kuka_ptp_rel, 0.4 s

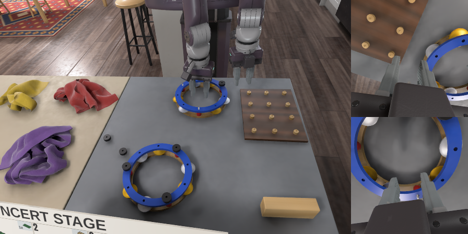R joints -33 48 35 90 2 6 -139, 349 2 69, 0 0 -100, 18 98 0, 38. L joints -9 39 36 113 4 -9 18, 314 150 99, 0 1 -100, 22 -98 -1, 33. Torso joints 804. Base. Camera 976 56 592, -68 -17 -71, -14 98 -10

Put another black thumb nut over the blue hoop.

R: PTP_REL {A1 14.64, A2 3.87, A3 -3.76, A4 -6.52, A5 0.34, A6 6.66, A7 -4.03}
L: PTP_REL {A1 -16.31, A2 1.16, A3 2.50, A4 0.35, A5 0.75, A6 -3.81, A7 31.40}
